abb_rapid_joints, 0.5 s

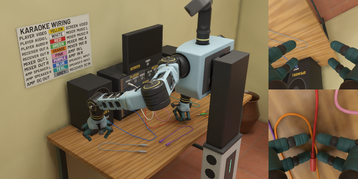R joints 24 58 -82 120 32 -58 97, 259 -165 -3, 7 16 -98, 91 -42 0, 10, tips 19 -14 108, 19 13 107, -19 13 107, -19 -13 107. L joints 84 122 -106 119 94 -55 -127, 291 486 191, 27 -16 -95, 51 86 0, 57, tips 19 36 119, 19 -37 119, -19 -37 119, -19 36 119. Torso joints 814. Base. Camera -705 1323 1015, 61 -67 -41, -74 -67 -1
T_ROB_R: MoveAbsJ [23.9,58.4,-82.4,120.3,32.0,-57.7,96.8], vmax, fine, tool0;
T_ROB_R: g_MoveTo 10.3;
T_ROB_R: Set_thumb [18.6,-13.8,107.5];
T_ROB_R: Set_index [18.6,12.6,107.1];
T_ROB_R: Set_middle [-18.6,13.4,107.1];
T_ROB_R: Set_ring [-18.6,-12.6,106.9];
T_ROB_L: MoveAbsJ [84.0,122.0,-105.9,119.5,93.7,-55.4,-127.4], vmax, fine, tool0;
T_ROB_L: g_MoveTo 56.9;
T_ROB_L: Set_thumb [18.6,36.5,118.9];
T_ROB_L: Set_index [18.6,-36.6,119.3];
T_ROB_L: Set_middle [-18.6,-36.9,118.7];
T_ROB_L: Set_ring [-18.6,36.4,119.0];
Set_torso [814.4];
Set_base [0.0,0.0,0.0];

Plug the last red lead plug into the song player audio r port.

T_ROB_R: MoveAbsJ [23.6,57.8,-82.5,119.0,31.7,-57.0,96.6], vmax, fine, tool0;
T_ROB_R: g_MoveTo 15.2;
T_ROB_R: Set_thumb [18.6,-15.7,108.4];
T_ROB_R: Set_index [18.6,15.4,108.9];
T_ROB_R: Set_middle [-18.6,18.0,112.0];
T_ROB_R: Set_ring [-18.6,-18.0,112.0];
T_ROB_L: MoveAbsJ [84.0,122.0,-105.8,119.5,93.6,-55.5,-127.3], vmax, fine, tool0;
T_ROB_L: g_MoveTo 57.3;
T_ROB_L: Set_thumb [18.6,36.8,118.6];
T_ROB_L: Set_index [18.6,-36.9,119.3];
T_ROB_L: Set_middle [-18.6,-37.4,119.3];
T_ROB_L: Set_ring [-18.6,36.2,118.9];
Set_base [0.1,0.0,0.0];
